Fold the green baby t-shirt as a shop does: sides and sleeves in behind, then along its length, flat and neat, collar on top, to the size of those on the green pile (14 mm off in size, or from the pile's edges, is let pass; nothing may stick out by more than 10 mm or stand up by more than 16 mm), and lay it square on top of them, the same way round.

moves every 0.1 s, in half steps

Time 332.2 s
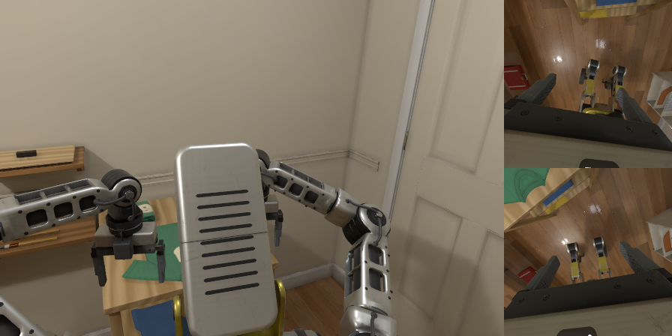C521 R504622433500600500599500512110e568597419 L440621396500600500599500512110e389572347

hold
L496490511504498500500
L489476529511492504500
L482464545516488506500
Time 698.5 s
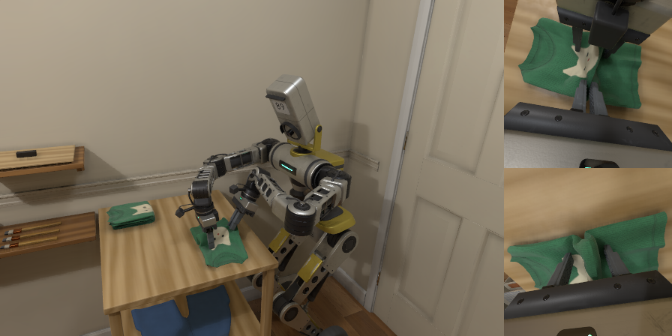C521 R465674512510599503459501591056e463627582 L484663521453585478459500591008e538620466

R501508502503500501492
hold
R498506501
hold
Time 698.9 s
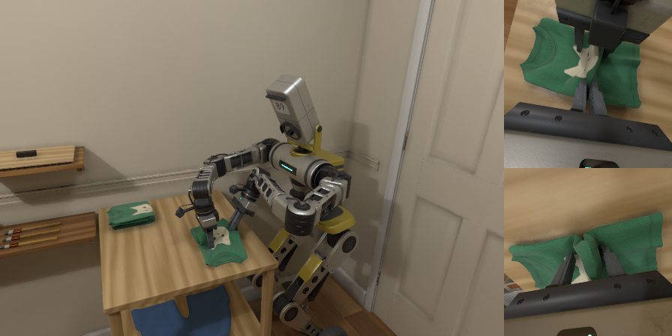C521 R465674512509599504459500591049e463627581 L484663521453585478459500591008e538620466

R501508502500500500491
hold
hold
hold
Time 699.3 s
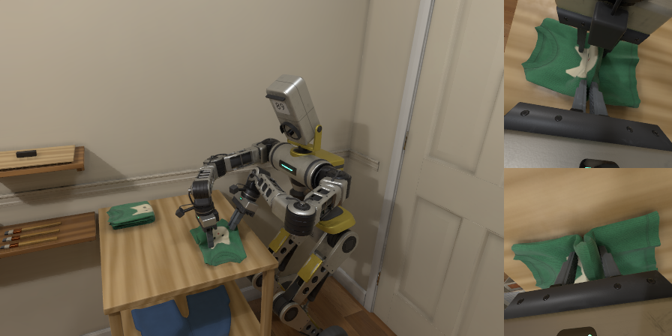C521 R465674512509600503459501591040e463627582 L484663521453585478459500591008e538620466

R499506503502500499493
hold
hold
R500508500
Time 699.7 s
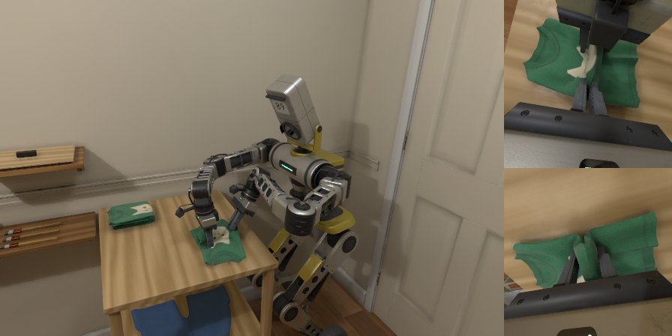C521 R465674512510599503459501591033e463627582 L484663521453585478459500591008e538620466

R500508500502500499491
hold
hold
hold
R499506503501500502492
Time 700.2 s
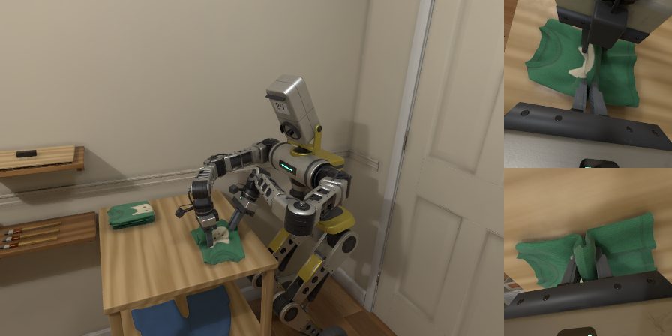C521 R465674512510599504459501591024e463627581 L484663521453585478459500591008e538620466

hold
R499508503
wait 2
R499508503502500499500
R499508503502500499504
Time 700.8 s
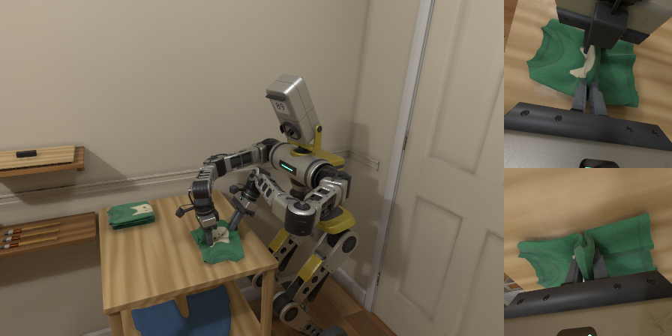C521 R465674512509599503459501591017e463627582 L484663521453585478459500591008e538620466

hold
hold
R500508500500500500497
hold
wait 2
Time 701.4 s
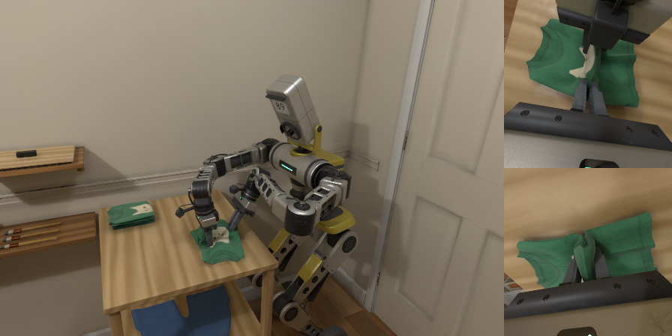C521 R465674512510599503459501591021e463627582 L484663521453585478459500591008e538620466

hold
hold
hold
hold
L499500498500500500504
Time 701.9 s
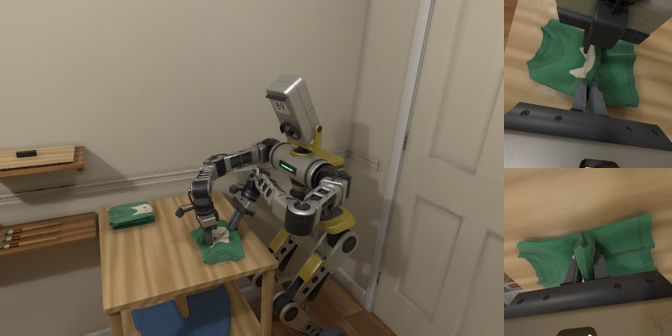C521 R465674512510599503459501591018e463627582 L484663521453585478459500591010e538620466

hold
L497502499500500500520
L498504501
L498504501500500500512
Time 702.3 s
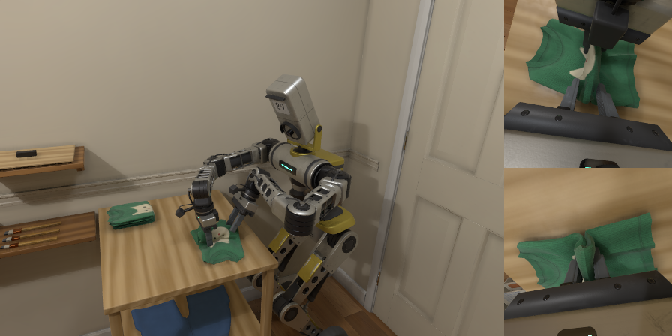C521 R465674512510599503459501591018e463627582 L484663521453585478459500591044e538620466

L497504499
L496506500
L496508500
L495510498
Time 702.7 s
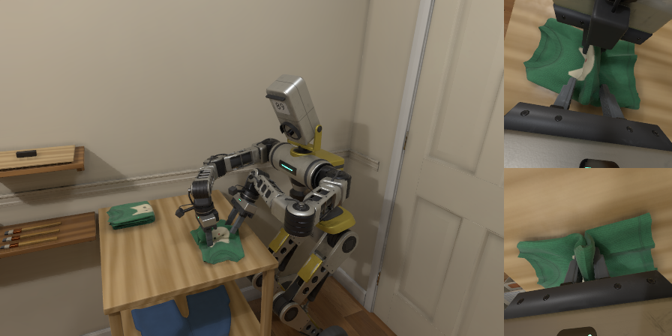C521 R465674512510599503459501591018e463627582 L483664521453585478459500591044e538621466

L494514496
L492516497500500500504
L492518497
L490518498
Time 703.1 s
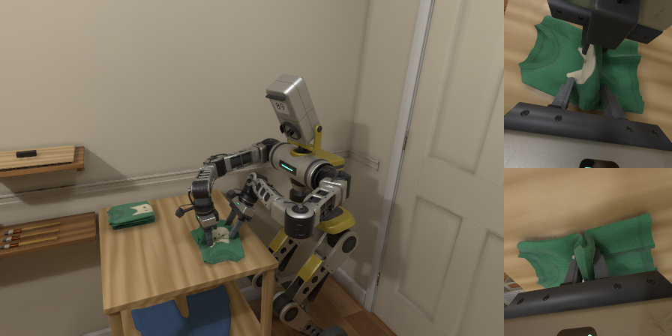C521 R465674512510599503459501591018e463627582 L481668520453585478459500591048e538623466

L490518498499500503497
L493518499
L495516498e500500500
L495512498
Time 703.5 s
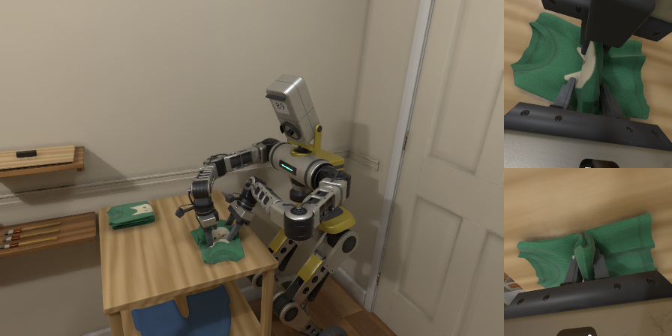C521 R465674512510599503459501591018e463627582 L480671519452585478459500591045e537624467

L495506498
L497504499
L497502499500500500504
hold
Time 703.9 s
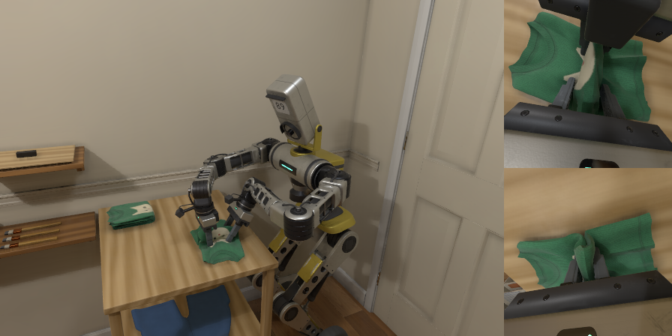C521 R465674512509599503459501591018e463627582 L479672519452585478459500591049e537624467

hold
L500502500500500500497
hold
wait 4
L497502499
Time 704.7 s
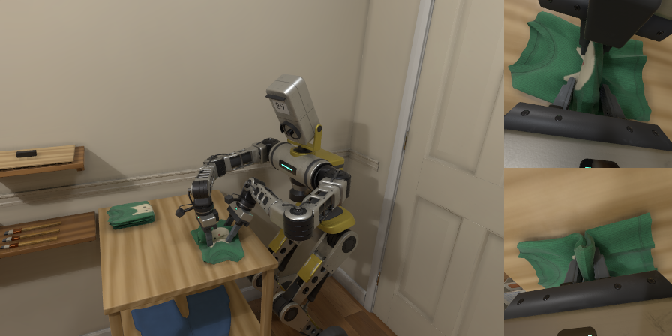C521 R465674512510599503459501591018e463627582 L479672519452585478459500591046e537624467

L497504499
L497506499
hold
L497504499
hold
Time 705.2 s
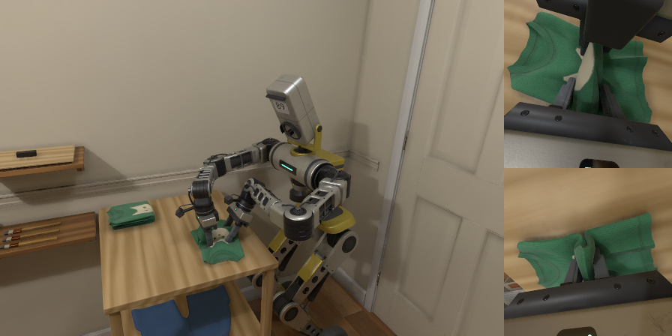C521 R465674512509600503459501591018e463627582 L479673519451584478459501591046e537625467

L497506499
hold
L499506498
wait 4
L497508499
L497506499502500499494
L499506498
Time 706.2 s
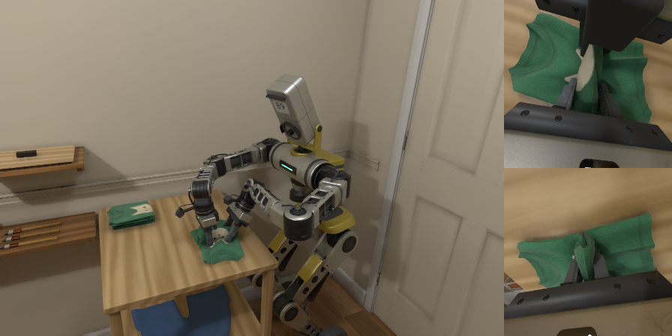C521 R465674512509600503459501591018e463627582 L478673519451584477459501591040e537625467

hold
hold
L500508500502500499494
L501508497
L502508499502500499494
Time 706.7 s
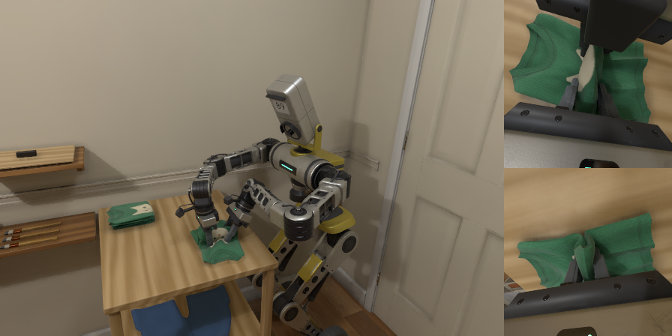C521 R465674512509600503459501591018e463627582 L478673519451584477459501591034e537625467

L502508499
L502508499502502499494
hold
L502508499502500499494
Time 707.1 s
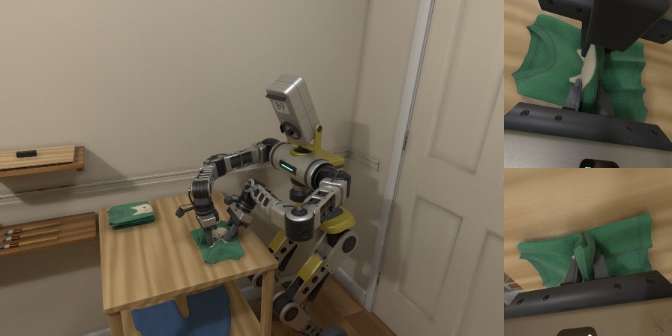C521 R465674512509600503459501591018e463627582 L479673519451584478459500591023e538625466

hold
L501508497
hold
hold
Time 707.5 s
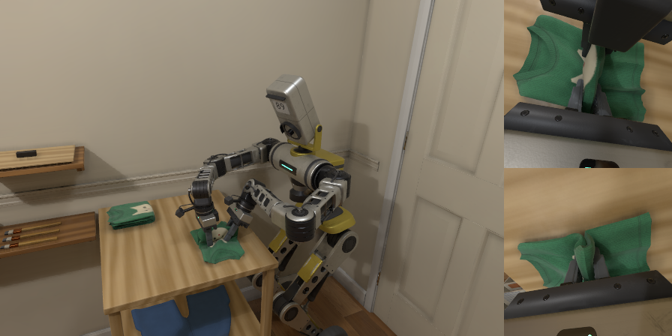C521 R465674512509600503459501591018e463627582 L479673518451584478459500591017e538625466

hold
L502510499501500497504
hold
L502508499501500497497
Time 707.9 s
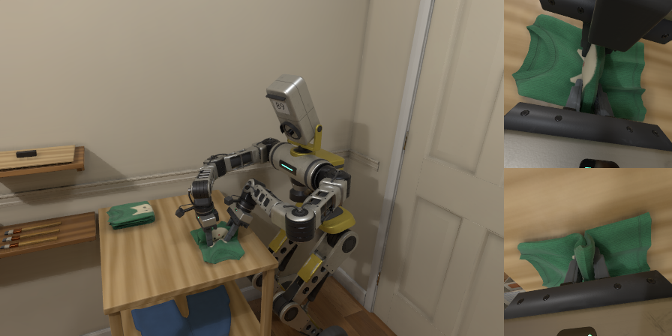C521 R465674512509600503459501591018e463627582 L479673518451584478459500591019e538625466

hold
R501508502502500499493 L503510501502500499493
L504510500
R498506501502500499495 L504510500501500497496
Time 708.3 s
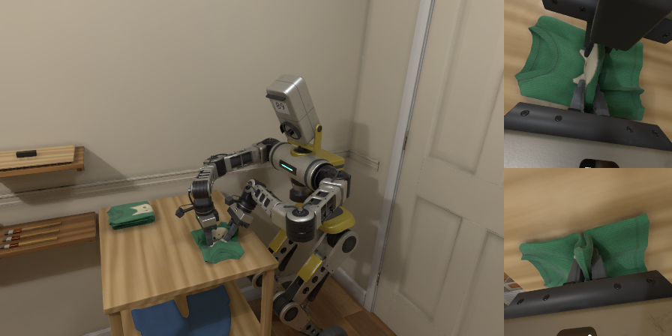C521 R465674512510599503459501591012e463627582 L479673518450584478459500591012e539625466

hold
R501508502 L503512501
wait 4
R498506501
hold
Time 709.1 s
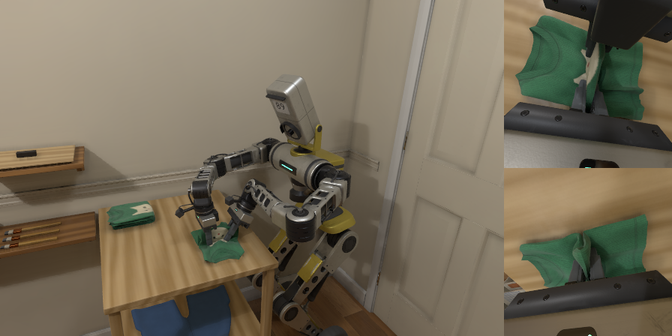C521 R465674512510599504459501591008e463627582 L479673518451584478459500591009e539625466

hold
hold
R500508500
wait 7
R499506503
hold
hold
R500508500
hold
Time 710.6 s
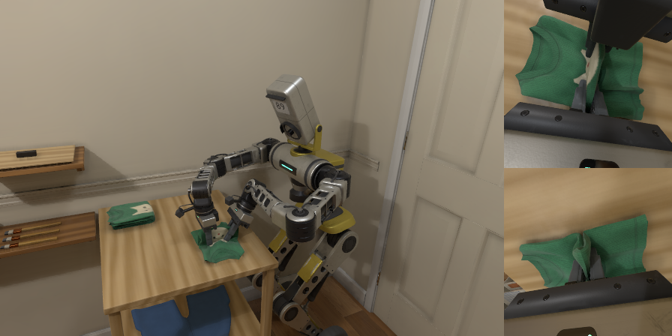C521 R465674512510599504459501591008e463627582 L479673518451584478459500591009e539625466

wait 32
R500504500 L503508501
R500498500 L503502501
R500492500 L503494501
R501486502 L501488502
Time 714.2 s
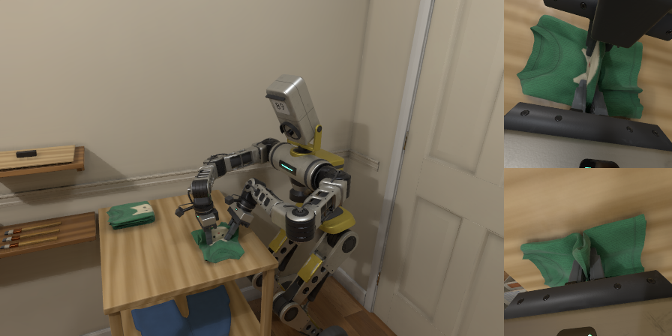C521 R465673512510599504459500591008e463627581 L480672518452585478459500591009e539625466

R500482500 L500484500
R500480500 L500480500
R500478500 L500480500
R500478500 L500478500
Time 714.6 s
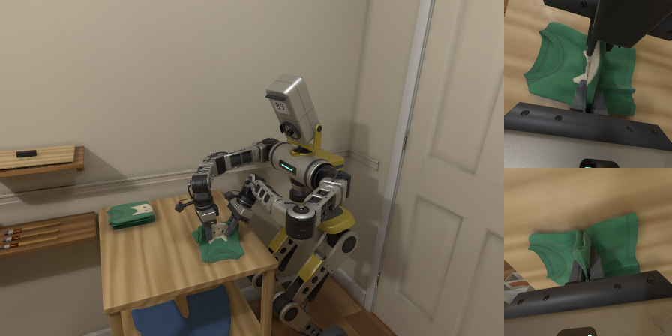C521 R465668512510599504459500591008e463624581 L479667518452585478459500591009e539623466

R500478500 L500476500
R500476500501500502500 L500476500
R500474500 L501476502
R500474500 L500476500
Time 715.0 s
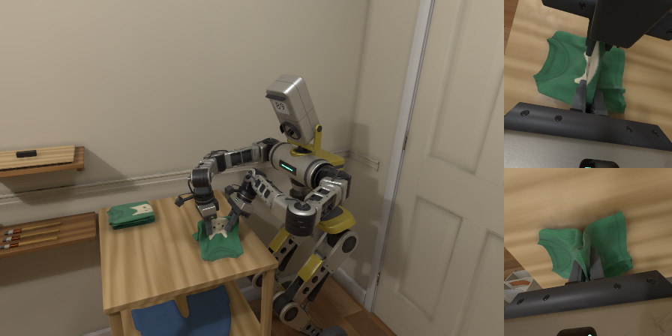C521 R465662512509599504459500591008e463622581 L480662518452585478459500591009e538620466

R500474500 L500474500
R500474500 L498474501
R500474500 L500474500
R500474500 L500474500
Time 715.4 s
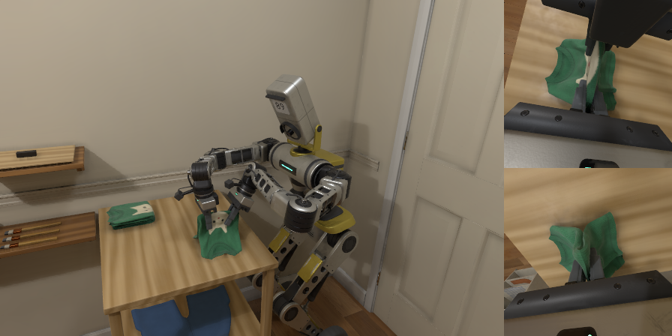C521 R465657512509599504459500591008e464619580 L480657518452585478460500591009e538617466

R500476500e502478499 L500474500502498499500
R500476500e502474499 L500476500e502480499
R498474501e502474499 L500474500500500500500
R501476502e502476499 L500476500
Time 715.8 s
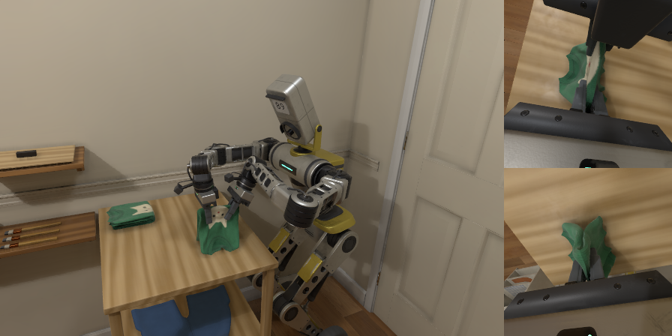C521 R465651512509599504459500591008e464614580 L480650518452585479459500591009e538613466

R500478500e504478498 L498478501
R500478500e504478498 L500478500
R500478500e504478498 L500478500
R500478500e505478496 L500480500
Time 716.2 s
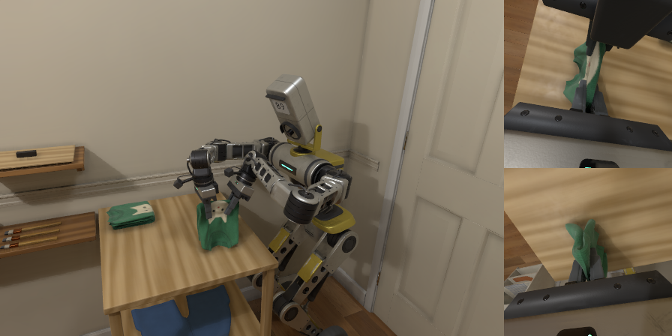C521 R465647512509599504459500591008e465609580 L480646518452585479459500591009e538610467

R500482500 L500482500
R500484500 L500484500
R500486500 L500484500
R500488500 L500488500
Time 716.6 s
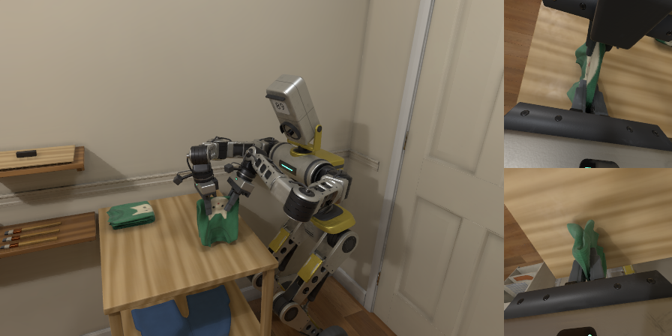C521 R465643512509599504459500591008e466606579 L479642518452585479459500591009e538608467

R500492500 L500494500
hold
hold
hold
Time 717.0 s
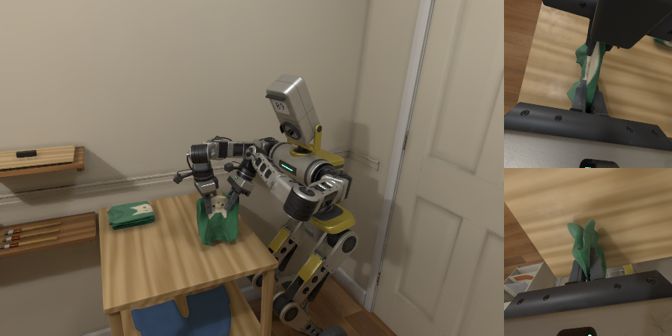C521 R465642512509599504459500591008e466606579 L479641518452585479459500591009e538608467

hold
hold
hold
hold
